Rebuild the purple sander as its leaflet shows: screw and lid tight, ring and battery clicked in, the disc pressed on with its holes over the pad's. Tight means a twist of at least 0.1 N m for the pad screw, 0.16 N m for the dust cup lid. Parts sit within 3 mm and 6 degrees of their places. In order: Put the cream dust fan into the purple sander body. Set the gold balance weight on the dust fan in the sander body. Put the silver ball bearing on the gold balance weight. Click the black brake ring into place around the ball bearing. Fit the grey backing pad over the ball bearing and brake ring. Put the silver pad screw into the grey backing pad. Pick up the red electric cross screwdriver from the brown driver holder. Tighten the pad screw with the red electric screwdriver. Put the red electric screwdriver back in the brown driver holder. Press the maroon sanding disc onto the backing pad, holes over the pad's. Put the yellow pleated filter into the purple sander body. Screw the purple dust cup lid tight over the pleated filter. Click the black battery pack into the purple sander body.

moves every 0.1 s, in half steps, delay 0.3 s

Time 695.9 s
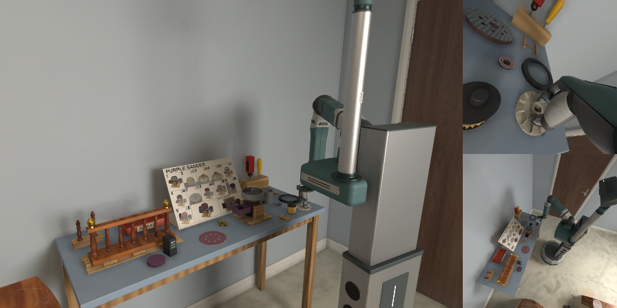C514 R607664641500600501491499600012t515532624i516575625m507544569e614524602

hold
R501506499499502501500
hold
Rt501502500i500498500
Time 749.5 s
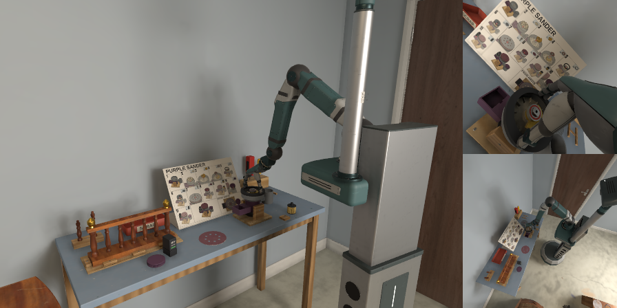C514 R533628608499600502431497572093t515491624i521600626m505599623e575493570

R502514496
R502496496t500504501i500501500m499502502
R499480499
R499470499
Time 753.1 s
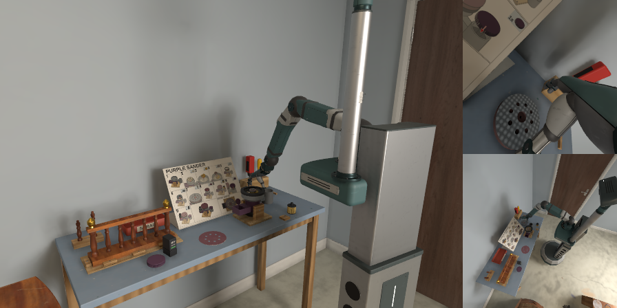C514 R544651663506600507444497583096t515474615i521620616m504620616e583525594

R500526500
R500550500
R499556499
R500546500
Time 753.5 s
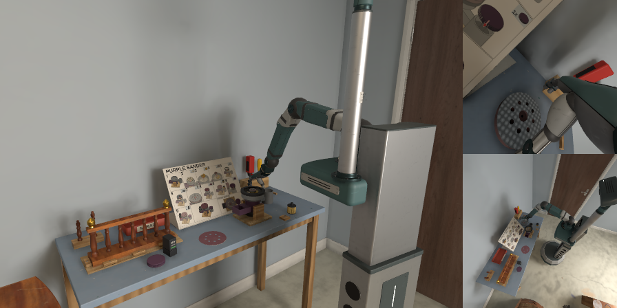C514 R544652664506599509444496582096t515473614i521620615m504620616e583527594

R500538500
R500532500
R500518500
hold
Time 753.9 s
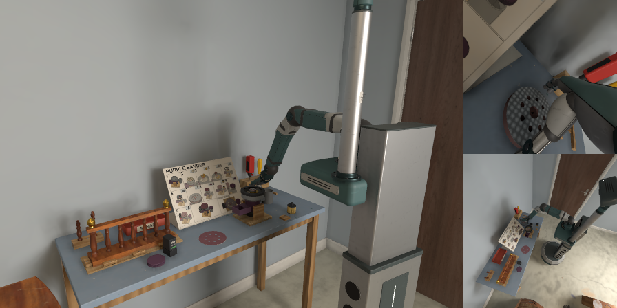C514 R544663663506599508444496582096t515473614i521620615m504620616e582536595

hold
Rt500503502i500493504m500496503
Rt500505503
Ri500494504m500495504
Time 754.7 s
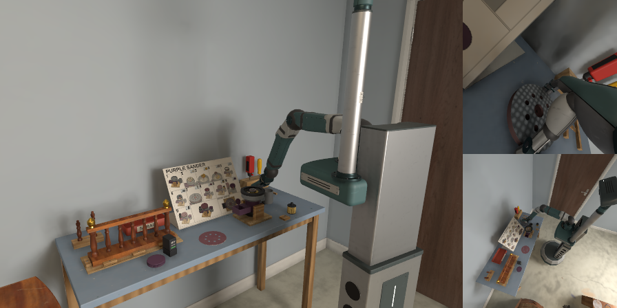C514 R544666663506599509444496582096t515478617i521614619m504616620e582540595

Rt500504501i500493503
Rt500508503i500491504m500498500
Rt500509503i500493503
Ri500492503m500496501
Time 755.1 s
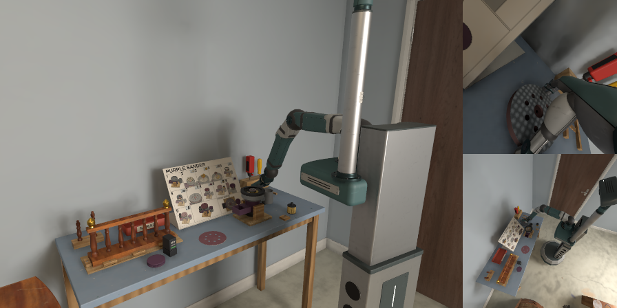C514 R544666663506599509444496582096t515477617i521614620m504612622e582540595

hold
Ri499491503
Rt499506502
hold
R500502500499504501500
R501502501495514510500
R503502500491524517500
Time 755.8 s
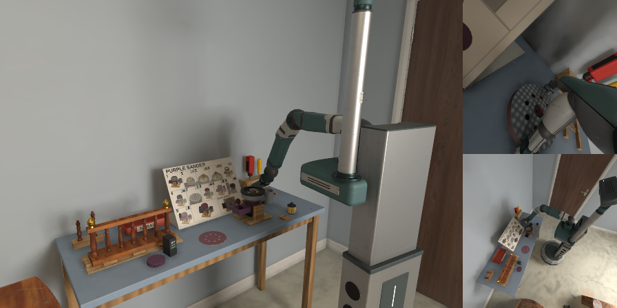C514 R544666663506599509444496582096t516481619i521613620m504612622e582540595

R504502502489530521500
R504502502491530519500
R503502500494520514500
R500502500
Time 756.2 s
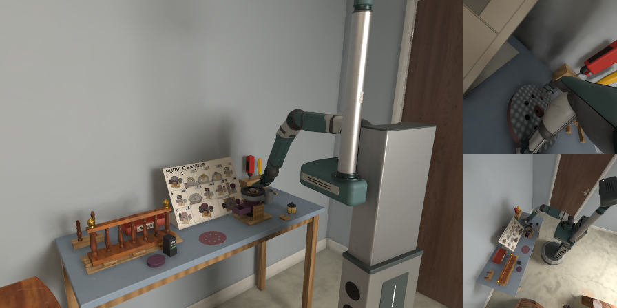C514 R544666663499600504454496589096t515481619i521613620m504612622e583540596

hold
hold
R500494500
R500482500
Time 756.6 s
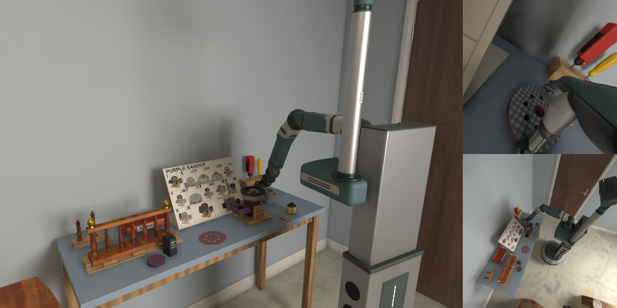C514 R544666663491600501465496594096t515481619i521613620m504612622e583540596

R499458499
R497434497t500505501m501495501
R497412494
R498398489500498500500
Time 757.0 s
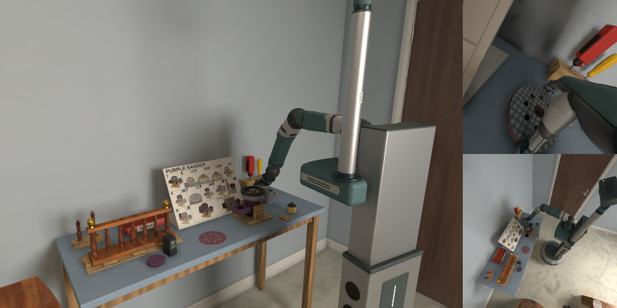C514 R544664663491600501465496594096t515481619i521613620m504612622e583539596

R495392480
R494394470499496499500
R492400459499496499500
R490406450499494499500
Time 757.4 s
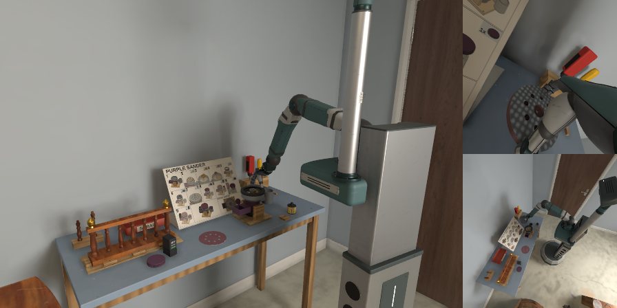C514 R543645662491600501464496593096t516481619i521613620m504612622e584523594

R486414434499492499500
R483428421499490499500
R481446407497488500500
R477464400499486501500
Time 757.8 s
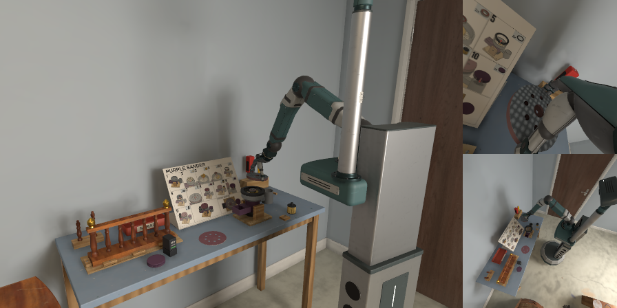C514 R542625653491600500461496592096t516481619i521612620m504612622e586503586

R477484394500486500500
R477500394499484499500
R477518394499484499500
R477532403497484500500
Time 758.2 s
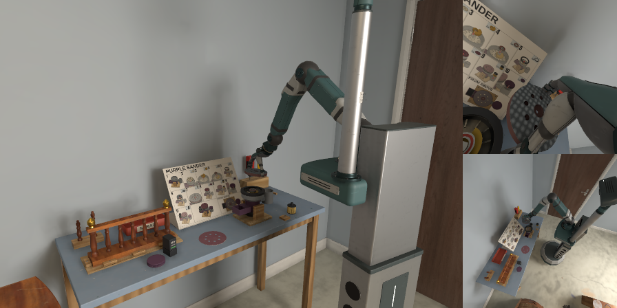C514 R538615633491600500453496588096t516481619i521612620m504612622e586489574

R481540423497488500500
R487538450500490500500
R494524473
hold
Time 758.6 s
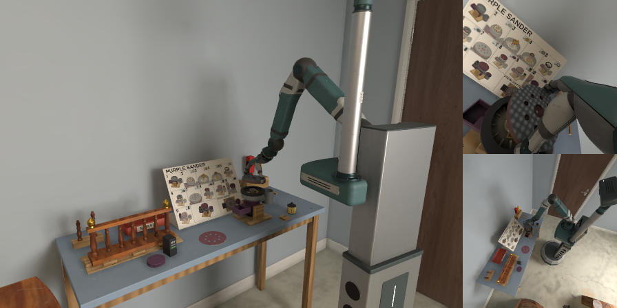C514 R534619613491600498443497582096t516481619i521612620m504612622e581486568

R497500497
hold
Rt499504501
hold
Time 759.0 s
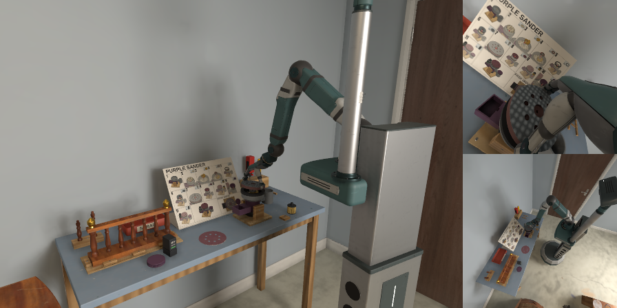C514 R534623608491600498440497580096t516481619i521612620m504612622e577489568

R500504500
R500514500499500499500
R500520500
R499518501
R500512500
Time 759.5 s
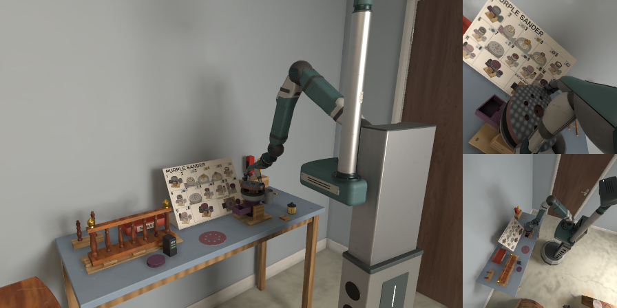C514 R533624608491600498440497580096t516480618i521612621m504612622e577489568

hold
hold
hold
R501492499
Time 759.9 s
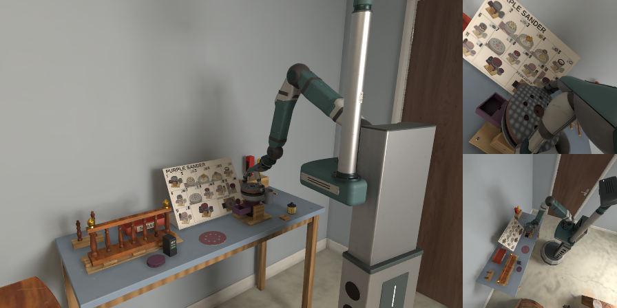C514 R533627608492600497440497580096t516480618i521612621m504612622e576492569

R501484499
R501486499
hold
hold
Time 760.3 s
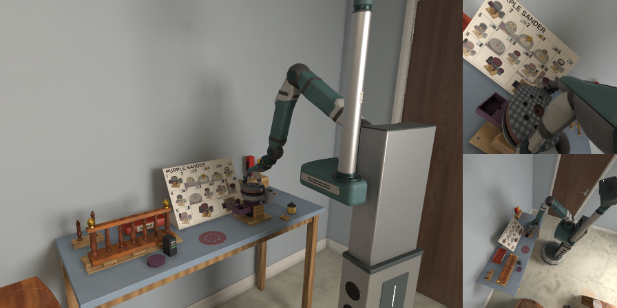C514 R533626608492600497440497580096t516480618i521612621m504612622e576491569

hold
R499504501m500495502
R499510501
R499512501
R500510500
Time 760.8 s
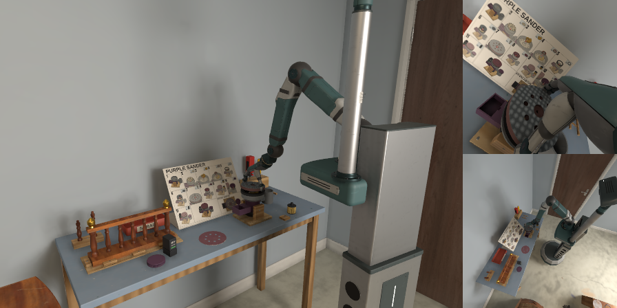C514 R533625608492600497440498580096t516480618i521612621m504612622e577490568

R500506500
hold
hold
R501492499
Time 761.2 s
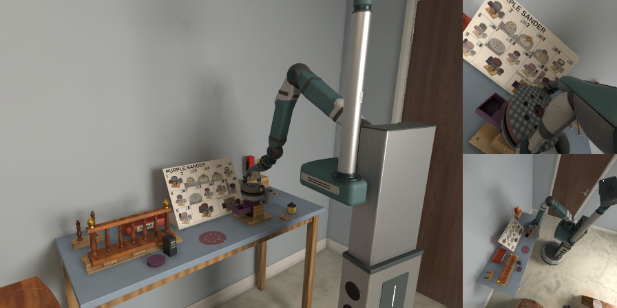C514 R533627608492600497440497580096t516480618i521612621m504612623e576491569

R501484499
R500486500
R500492500
hold
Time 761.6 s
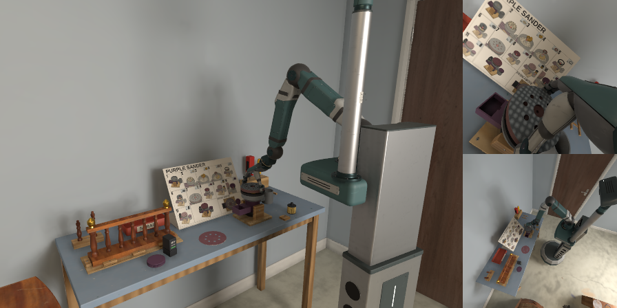C514 R533626608492600497440498580096t516480618i521612621m504612623e576491569

hold
R501506499501500501500
R501512499
R501514499
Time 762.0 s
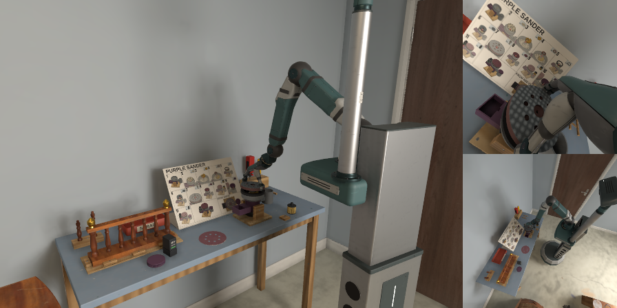C514 R533625608492600497440498580096t516480618i521612621m504612623e577490568

R500512500t498504502m501495501
hold
hold
hold
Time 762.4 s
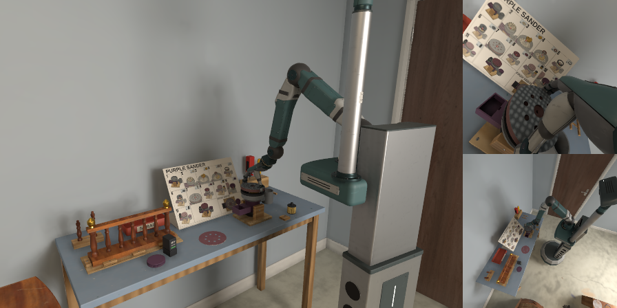C514 R533627608491600498440497580096t516480618i521612621m504612623e576491569

R501494499
R501484499
R500486500
hold
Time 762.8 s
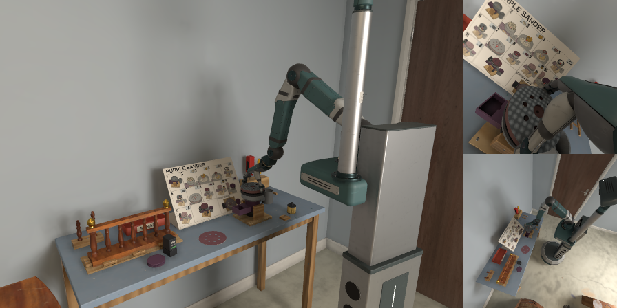C514 R533627608491600498440497580096t515479618i522611621m504611623e576492569

hold
hold
R499504501
R499508501499500499500
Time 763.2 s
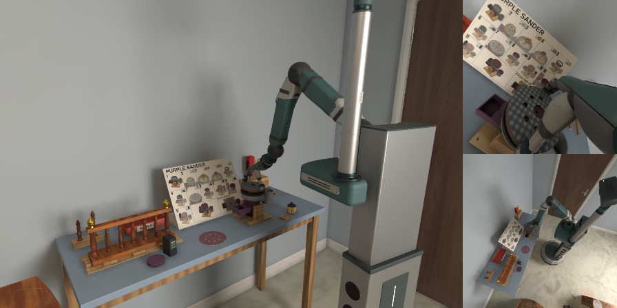C514 R533625608491600497440497580096t515479618i521611621m504611623e577490568

R499510501
R500510500
R500506500
Rt500506502m500496501
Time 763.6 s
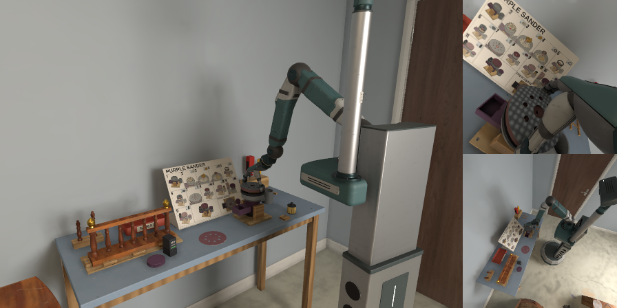C514 R533626608492600497440498580096t515479618i521611621m504611623e576491569

hold
hold
R500492500
R500484500
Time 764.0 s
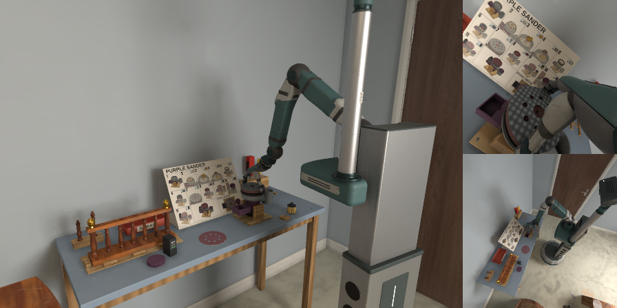C514 R533627608492600497440498580096t515479618i521611621m504611623e576492569

R500486500
R501492499
hold
hold
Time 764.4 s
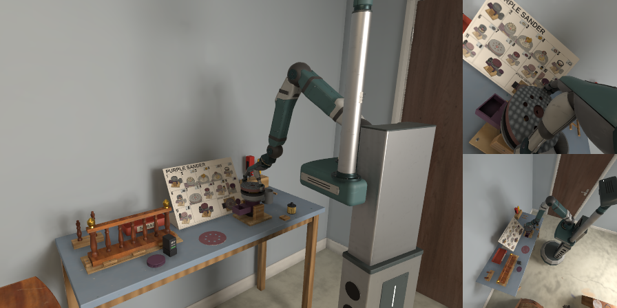C514 R533625608492600497440498580096t515479619i521611621m504611623e576490568

R500506500
R501512499
R501514499
R501510501
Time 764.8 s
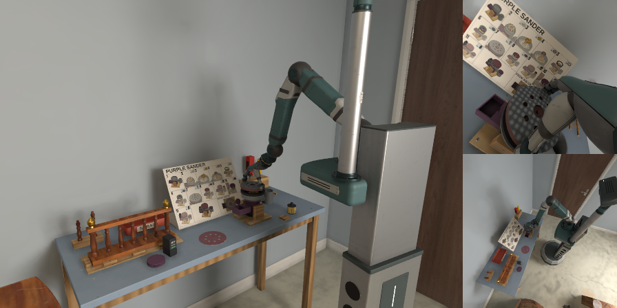C514 R533625608492600497440498580096t515479619i521611621m504611623e577490568

R501506501500502500500
R503504500
hold
R501504499
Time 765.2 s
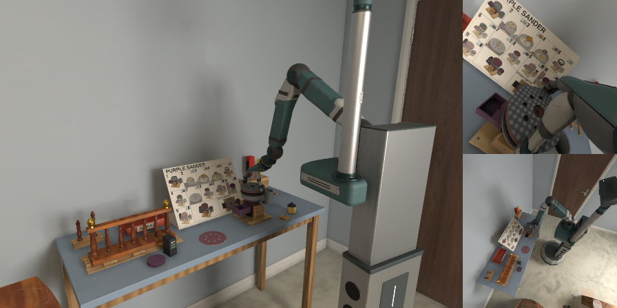C514 R533627608492600497440497580096t516479619i521611621m504611623e576491569

R500504497
hold
R499504499
R499504499499500499500
R499504501
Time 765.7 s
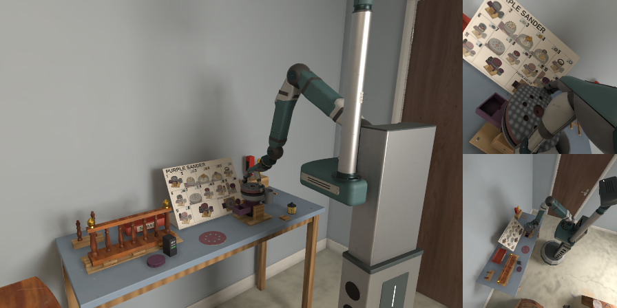C514 R533627608491600497441497580096t516479619i522612621m504611623e576492569

R500504503500500500500
hold
R501504501
R503504500
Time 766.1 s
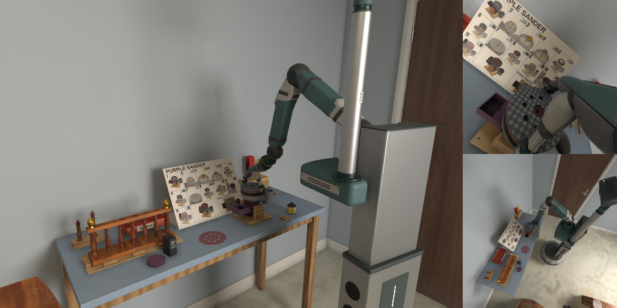C514 R533627608492600496440498580096t516479619i521611621m504611623e576492569

hold
hold
R501504499
hold
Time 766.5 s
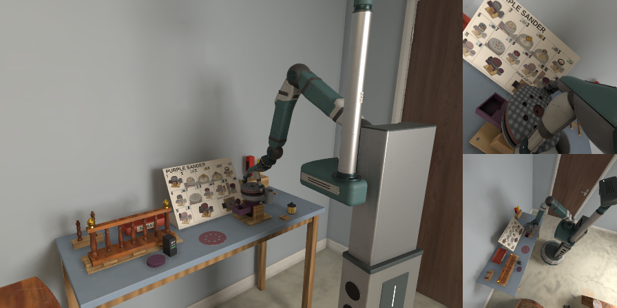C514 R533627608492600497441497580096t517479619i522612621m504611623e576492569

Rt497506501i498492503m501496500
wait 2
R500502497500496497500
R500502497503492494500
R500502497503490494500
R500502497503492497500
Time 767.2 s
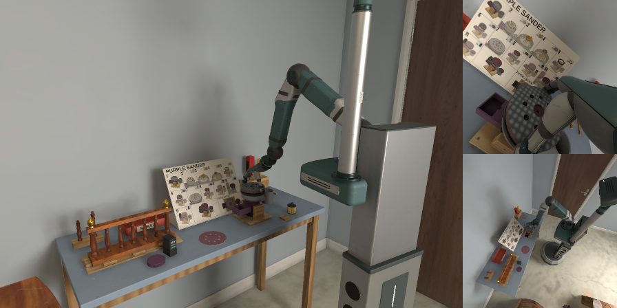C514 R533627608492600497441497580096t516480618i521612621m505612622e576492569

R501502499500500500500
R503502500496508504500
R503502500493512507500
R504502502494514508500
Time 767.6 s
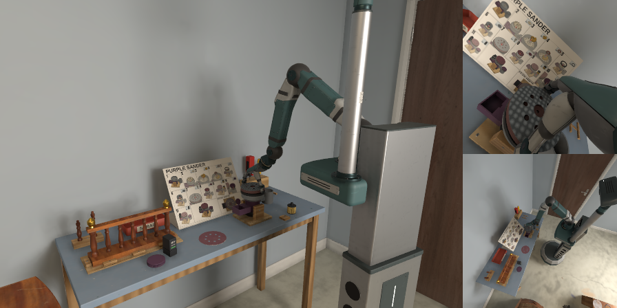C514 R533627607495600499436497577096t515481618i521612621m505612622e575491569

R504502502495512507500
R503502500497510506500
R500502500499502501500
R500502500502496496500
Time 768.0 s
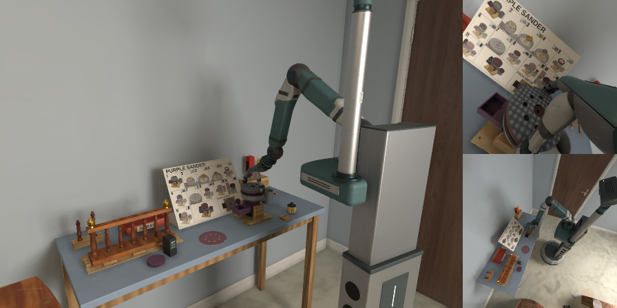C514 R533627607491599496442498581096t515481618i521612621m505612622e576492569

R500502500503492494500
R500502500503492494500
hold
hold
